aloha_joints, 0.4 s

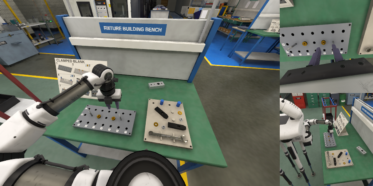R joints -97 97 76 125 -103 -98 -39, 557 209 117, 1 1 -100, 15 -99 0, 37. Torso joints 634. Base. Head 8 44. Camera 249 13 549, 71 10 -70, 14 -99 0
[-1.685, 1.685, 1.322, 2.190, -1.801, -1.704, -0.682, 0.34, 0.634, 0.000, 0.000, 0.000, 0.139, 0.770]

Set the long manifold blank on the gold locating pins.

[-1.683, 1.685, 1.322, 2.189, -1.801, -1.704, -0.683, 0.34, 0.634, 0.020, -0.019, -0.010, 0.139, 0.770]
